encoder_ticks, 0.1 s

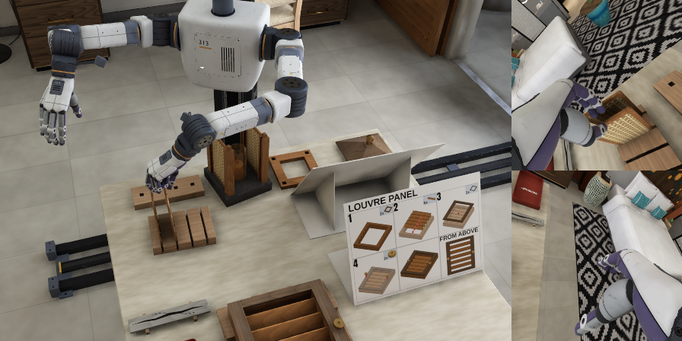R joints 106 42 -75 76 -105 86 -148, 668 -272 1132, 0 0 -100, 100 0 0, 96, tips 15 -12 123, 21 106 124, 4 106 125, -13 107 122, -28 104 102. L joints 96 15 -89 57 108 -60 -24, 683 -14 976, 1 -1 -100, -45 90 -2, 15, tips 15 -32 124, 24 -62 126, 6 -62 125, -10 -40 66, -22 -39 60. Torso joints 601. Base. Camera 1735 462 2125, -71 -14 -69, -21 98 2
3253,2528,1190,2908,853,3029,362,96,15,-12,123,21,106,124,4,106,125,-13,107,122,-28,104,102,3144,2214,1033,2700,3280,1365,1777,15,15,-32,124,24,-62,126,6,-62,125,-10,-40,66,-22,-39,60,601,0,0,2048

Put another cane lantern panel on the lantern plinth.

3254,2528,1190,2906,854,3030,361,96,15,-12,123,21,106,124,4,106,125,-13,107,122,-28,104,102,3139,2219,1004,2710,3295,1394,1771,9,15,-36,124,24,-57,126,6,-57,125,-10,-40,65,-22,-39,60,600,0,0,2048
